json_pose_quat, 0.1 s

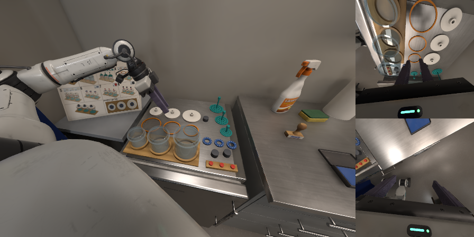R 400 -300 245, 0 0 -100, -11 -99 0, 128. L 428 375 158, 32 -32 -89, 70 71 -1, 30. Base. Head 40 42. Camera 134 54 481, 57 48 -67, 64 -76 0
{"right": {"position": [0.400, -0.300, 0.245], "rotation": [0.001, -0.999, 0.055, -0.001], "gripper": 0.128}, "left": {"position": [0.428, 0.375, 0.158], "rotation": [0.213, 0.370, 0.900, -0.092], "gripper": 0.030}, "base": [0.000, 0.000, 0.000], "head": [0.701, 0.733]}

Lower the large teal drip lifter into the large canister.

{"right": {"rotation": [0.002, -0.999, 0.055, -0.001]}, "left": {"position": [0.477, 0.359, 0.161], "rotation": [0.230, 0.334, 0.910, -0.086]}, "head": [0.699, 0.733]}
